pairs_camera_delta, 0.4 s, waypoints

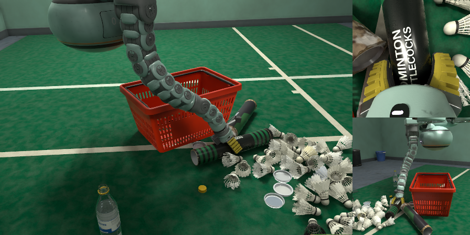R 247 126 1344, 51 69 52, 41 34 -85, 67. Camera 783, -3 -89 -46

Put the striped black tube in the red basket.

position x=-2 y=-8 z=+0 rotation rx=+0.7 ry=+0.1 rz=-0.2 grip=-12
